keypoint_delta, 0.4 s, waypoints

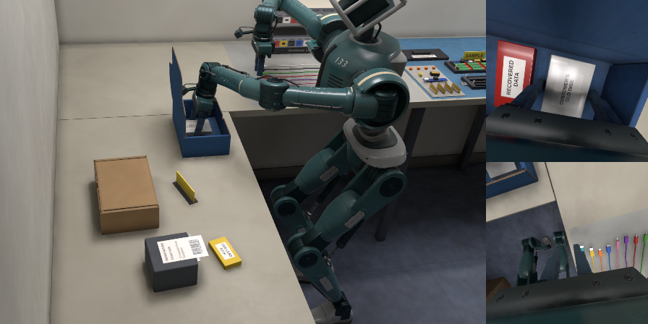R 137 943 1884, 0 100 0, -20 0 98, 26. L -75 1084 1710, -22 97 -6, -22 1 97, 89. Base. Camera 1105, 5 58 81, 100 -8 0

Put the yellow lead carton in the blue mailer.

R500500500 L511424495499501505501500496 B500500500
